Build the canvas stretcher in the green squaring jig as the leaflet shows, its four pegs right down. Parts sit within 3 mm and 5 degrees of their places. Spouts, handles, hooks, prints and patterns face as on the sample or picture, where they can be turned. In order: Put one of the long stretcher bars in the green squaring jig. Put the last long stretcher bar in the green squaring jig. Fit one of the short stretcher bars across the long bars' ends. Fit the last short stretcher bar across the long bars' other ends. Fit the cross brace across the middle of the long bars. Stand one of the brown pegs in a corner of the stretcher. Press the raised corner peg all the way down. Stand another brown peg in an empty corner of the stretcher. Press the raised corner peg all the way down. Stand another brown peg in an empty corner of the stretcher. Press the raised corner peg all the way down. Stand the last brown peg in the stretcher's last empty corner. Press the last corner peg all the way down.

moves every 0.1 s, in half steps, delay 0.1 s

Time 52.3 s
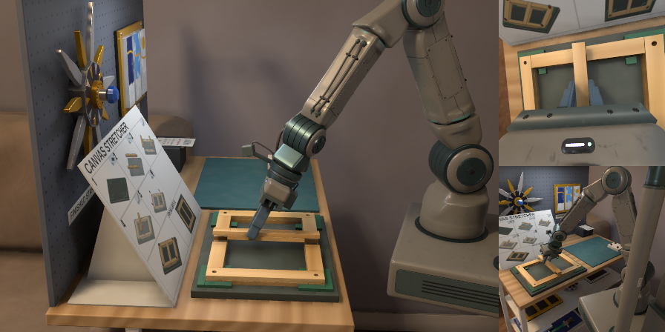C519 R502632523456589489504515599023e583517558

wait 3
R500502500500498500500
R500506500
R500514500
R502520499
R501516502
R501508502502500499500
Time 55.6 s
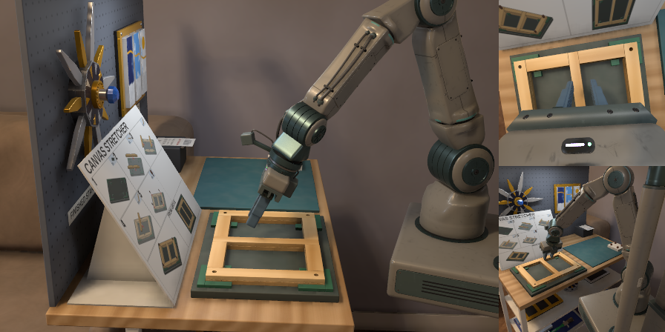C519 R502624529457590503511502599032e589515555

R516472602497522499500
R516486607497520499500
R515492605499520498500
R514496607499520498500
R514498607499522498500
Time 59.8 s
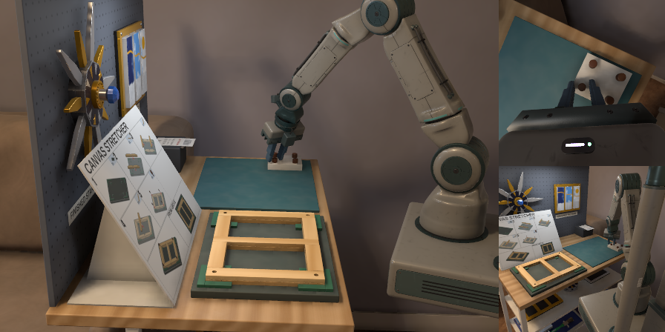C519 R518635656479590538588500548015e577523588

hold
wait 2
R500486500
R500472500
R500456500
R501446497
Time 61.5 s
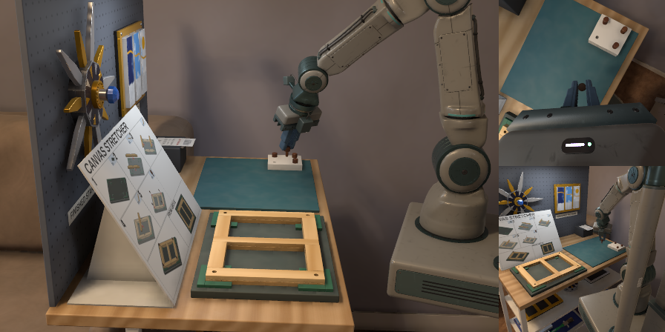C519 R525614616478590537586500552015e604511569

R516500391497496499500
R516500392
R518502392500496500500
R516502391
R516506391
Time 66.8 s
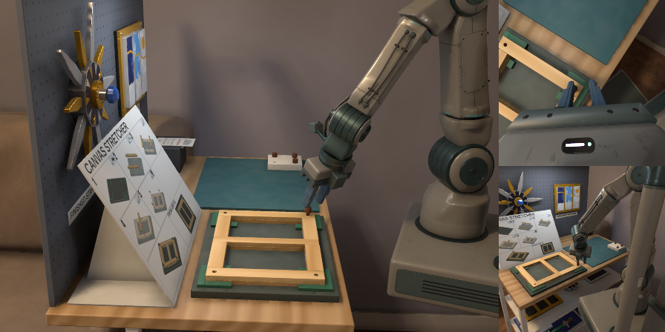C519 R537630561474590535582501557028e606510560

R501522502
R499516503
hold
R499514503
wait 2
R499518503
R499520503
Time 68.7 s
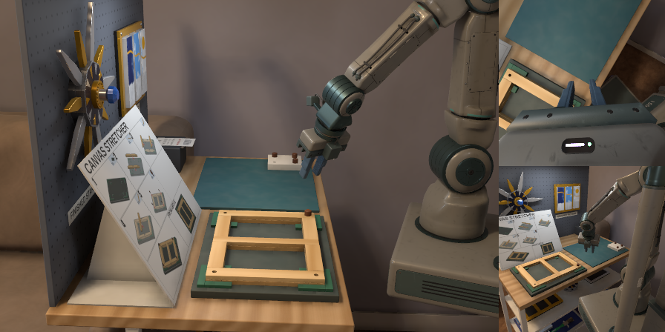C519 R536617580477590537585500553029e618509563

R499496612501506502500
R499500612502506499500
R497500613502506499500
R497500613503506501500
R499500612503506501500
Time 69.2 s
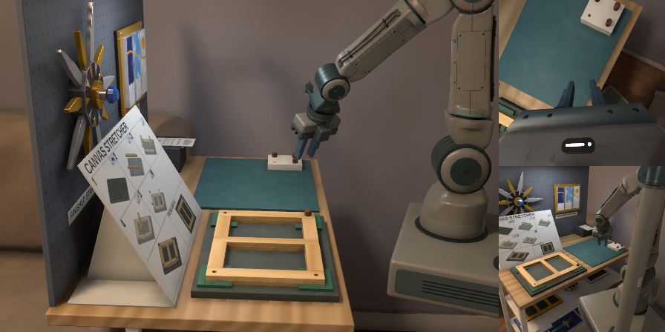C519 R535616610479590538588500548029e613509567

R499504612503504501500
R499506612503504501500
R498512610503506501500
R498518606501506502500
R497526589501504502500
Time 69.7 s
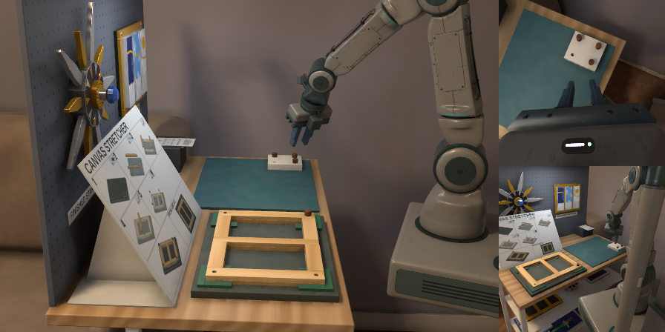C519 R534618640480589541590500544029e600512574

R500534565503504501500
R499534533503504501500
R498528512
R501516502
R500506500
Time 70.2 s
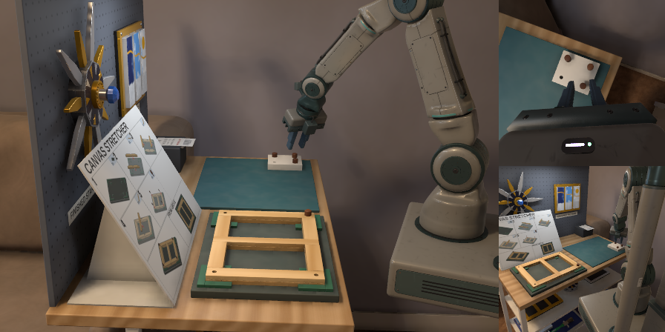C519 R533626655481589542591500541029e590516582

R500502500
hold
hold
hold
R500510500
R500520500502502499500
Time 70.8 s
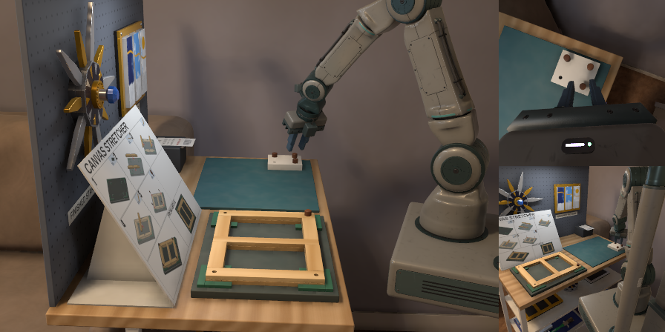C519 R533627655481588543591500541029e589516583

R500528500
R500530500
R501526502
R500520500
R499510498
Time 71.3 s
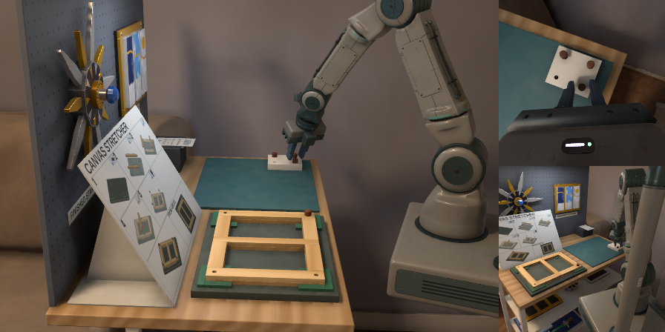C519 R533634656481588543592500540029e584518584

R500504500
R500502500
hold
hold
hold
R501500502500500500472
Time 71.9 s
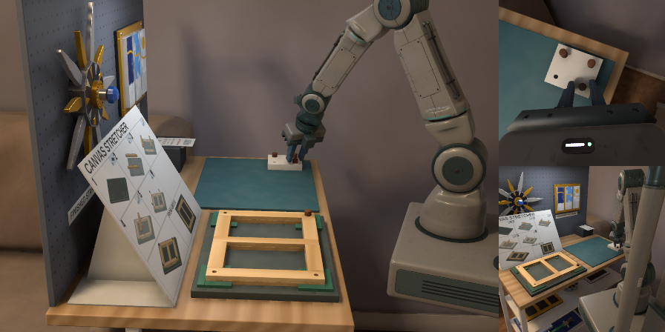C519 R533635655481588544592500540029e583519584

hold
hold
hold
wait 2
R500486500
R500470500
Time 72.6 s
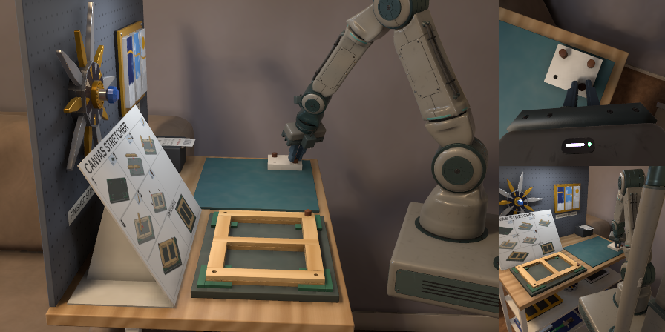C519 R533635656481588543592500540015e583519584

R500456500
R498446496
R491440480498490501500
R481438460497482499500
R468450436497478497500
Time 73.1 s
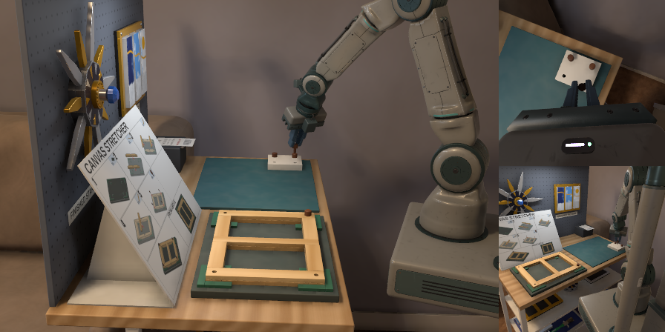C519 R532621653479588542590500544015e592515581

R457468412497476497500
R452482399497478499500
R451490397499480498500
R451496397499480498500
R451500397497478499500
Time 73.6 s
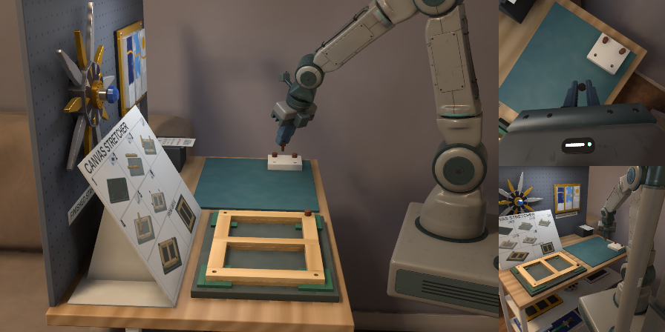C519 R520614628473589536579499561015e600512573

R451500397498478501500
R451500397498476501500
R451500397498474501500
R451500397498474501500
R451500397500476500500
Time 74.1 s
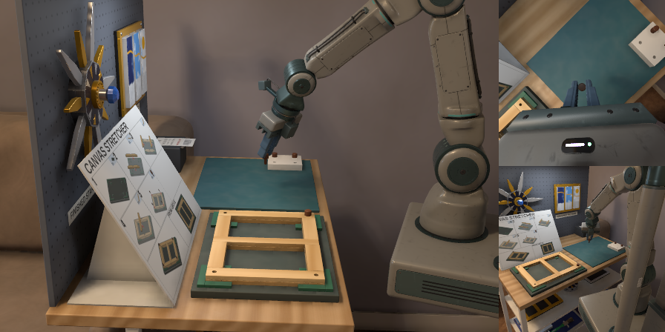C519 R508614600466590528564500577015e599511569

R451502397501478502500e477504477
R451506397501480502500
R451508397499480503500
R455518402501478502500
R457528407501476502500
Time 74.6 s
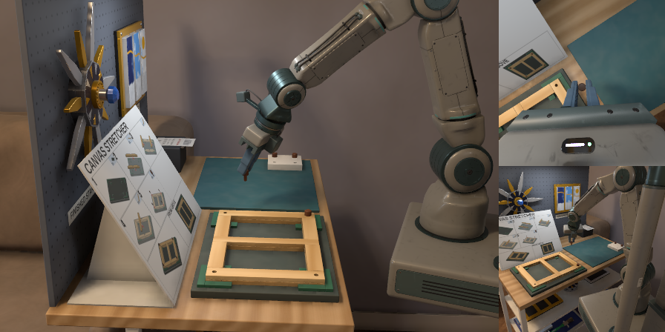C519 R496616572460589521547500588015e592513564

R465540426501476502500
R473544448499480503500
R488540473499486503500
R496530491501492502500
R500516500
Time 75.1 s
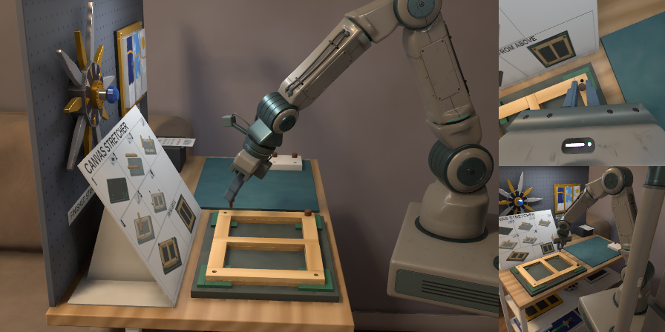C519 R489626557456588515531500595015e582517560

R501508502
hold
hold
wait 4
R493500503
R486500504
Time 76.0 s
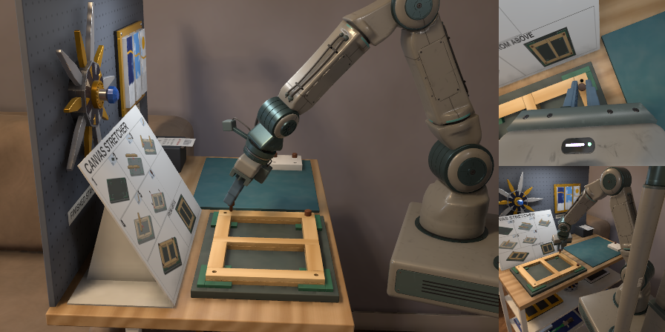C519 R489627557455588515531500595015e581517559

R485502505
R486502504
R493504503
R496506502
R500508500
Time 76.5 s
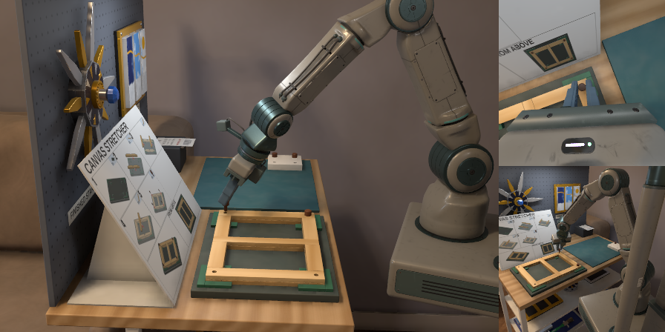C519 R486628558455588515531500595015e578519560

R500510500
R500508500
hold
R500506500
R500506500500500500500
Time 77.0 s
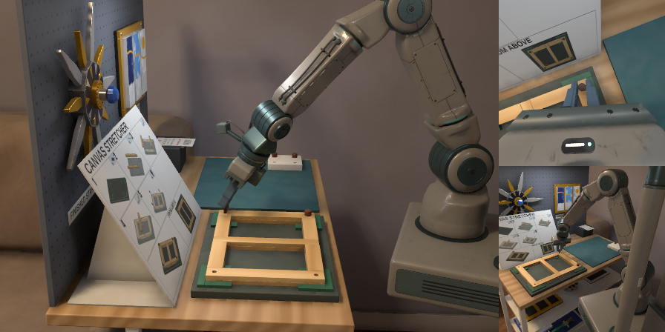C519 R486629558455588515531500595015e577519559

hold
hold
R500500500
hold
hold
hold
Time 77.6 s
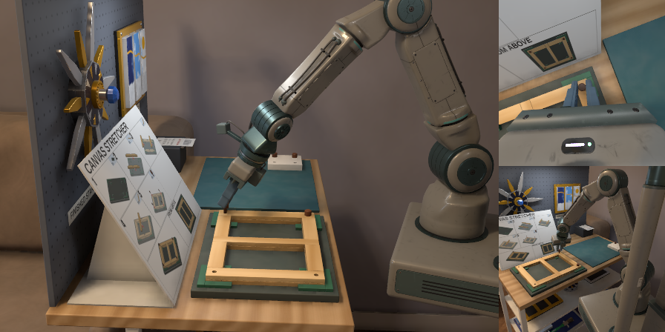C519 R486630558455588515531500595015e577519559

R500500500500500500514
hold
hold
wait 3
R500490500
R501480502
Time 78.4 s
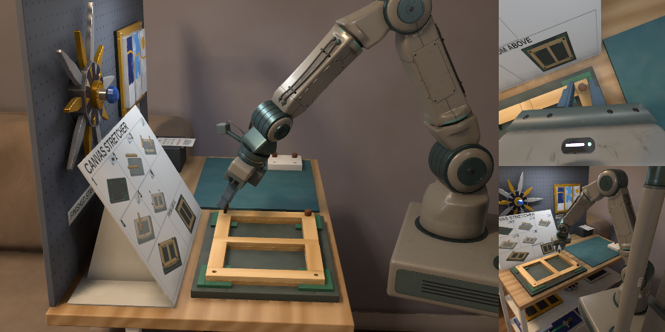C519 R486630558455588515531500595029e577519559

R501480508
R502490514
R502498519
R502502521
R503512516
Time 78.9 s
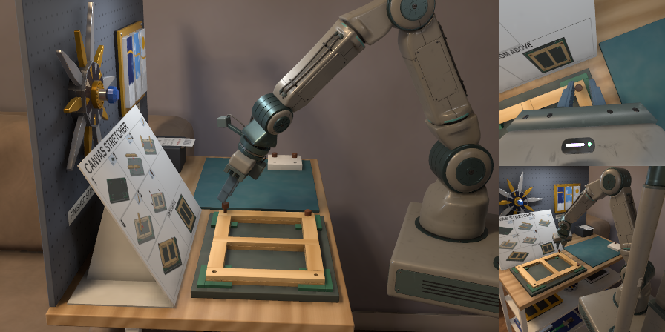C519 R486626561455588515530500595029e579518561

R501520506
R500524500
R502528499
R503534501
R502536499
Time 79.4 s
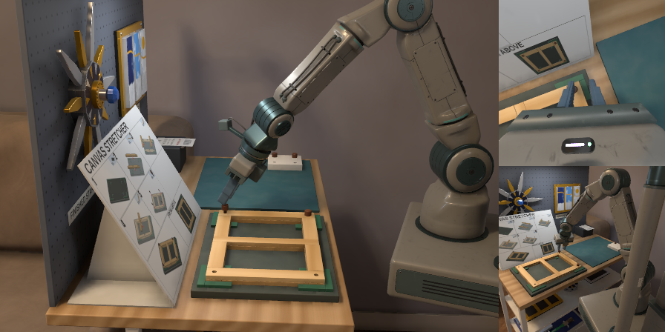C519 R486629563454588515531500595028e578519561

R502528499
R500528500
hold
hold
R500516500
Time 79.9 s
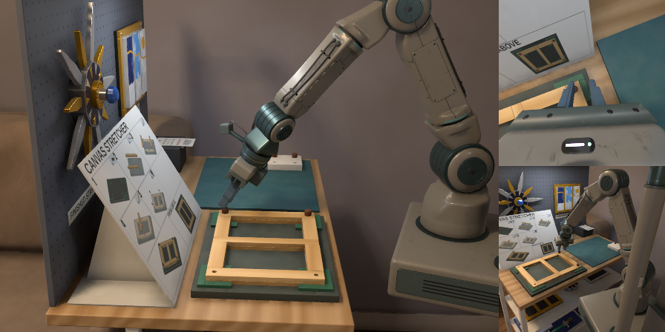C519 R486631563453587514531501595028e577519560

R501500502502502495500
R505472511500506496500
R509442525500514496500
R518436556499520498500
R526450580499522498500
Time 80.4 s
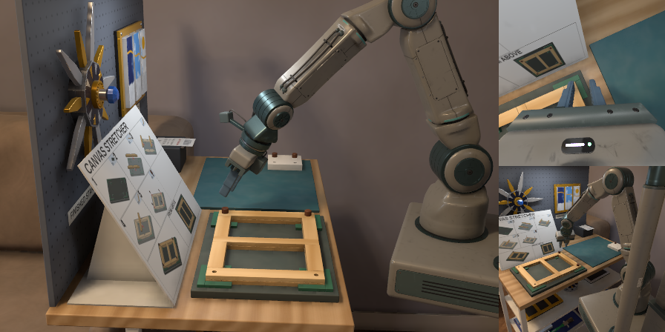C519 R488623566457589517537500593029e581518563

R531468596498522496500
R532480599498520496500
R534492603499520498500
R534496603500518500500
R534498603500520500500
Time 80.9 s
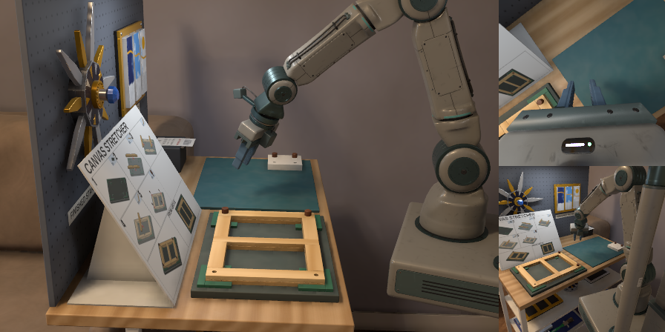C519 R495617593462590524554501584029e589514569

R533500601501522497500
R534500603501524497500
R534500603500524500500
R534500603501524502500
R534500603503522501500
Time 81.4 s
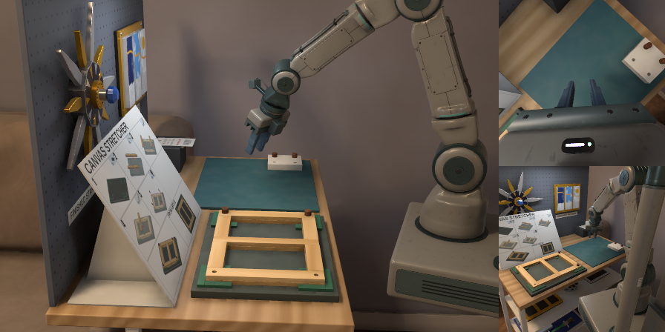C519 R504617620468590531571501571029e590514575

R533500601502520499500e490508522
R535502600500518500500e487508525
R533504601501516502500e488510532
R534506603503518501500e488514538
R532514597503518501500e484518539
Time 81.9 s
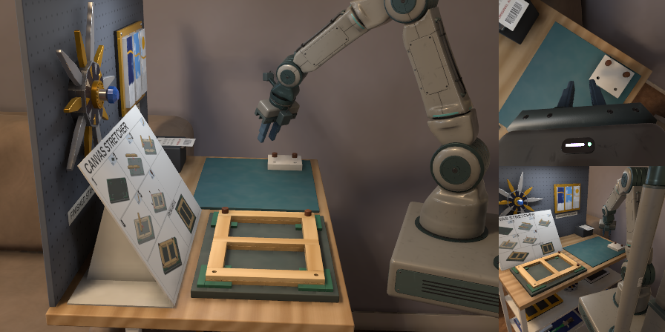C519 R512617648474589537582501558029e588516583

R530518589503520501500
R526526574503520501500
R517532554503516501500
R508532529503512501500
R504524509
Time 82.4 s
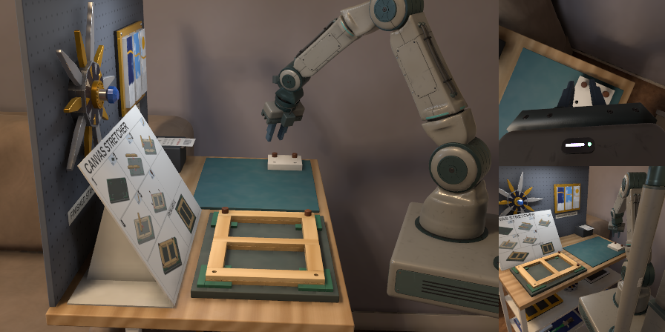C519 R518624668480588542590500543029e582521592

R502514499
R502506499
hold
hold
hold
R498510501
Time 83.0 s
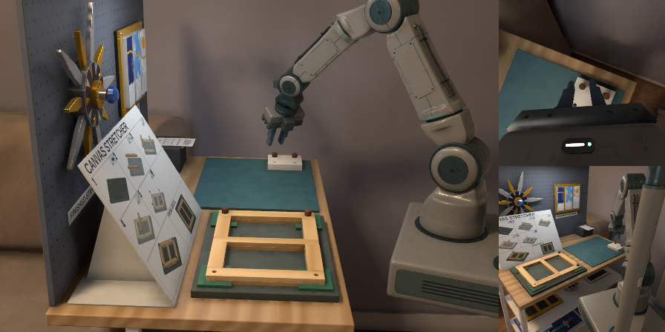C519 R518626668480588543591500542029e580523593

R497520499
R499528498
R499530498
R500526500
R500520500
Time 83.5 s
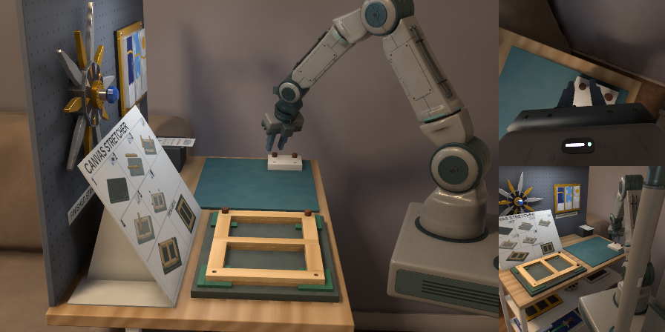C519 R518632668480588543591500542029e577525594

R502512499
hold
hold
R501500502
hold
hold
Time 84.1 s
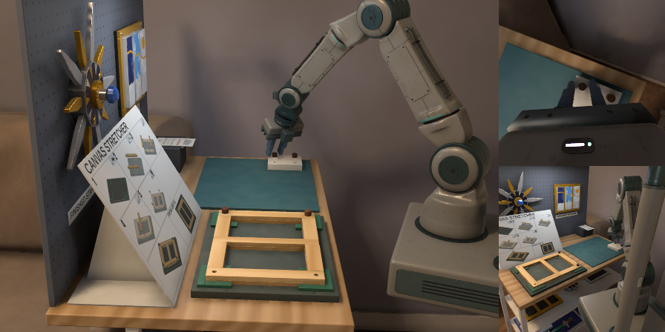C519 R518635668480588543591500542029e576526595

R500500500500502500472
hold
hold
hold
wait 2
R500486500
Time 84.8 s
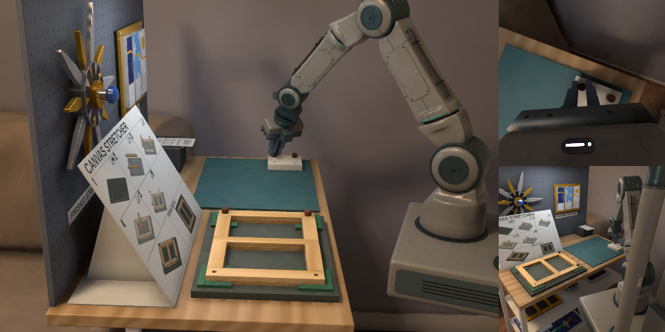C519 R518635668480588543591500541015e575526594

R500472500
R500454500
R500446496500498500500
R499438478498490501500
R501438456496484500500
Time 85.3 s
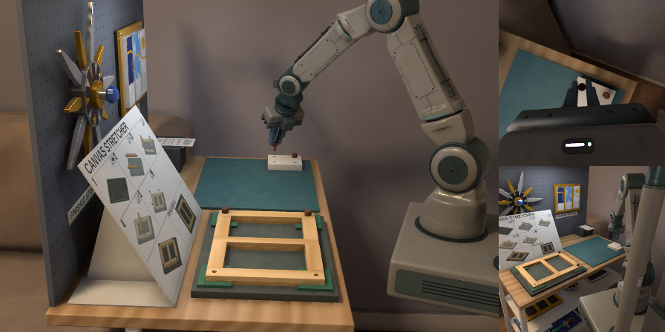C519 R518625667480588543590500543015e580523593

R505450426496482500500
R507468401496480500500
R506482388496482500500
R508490388496484500500
R508496388496484500500
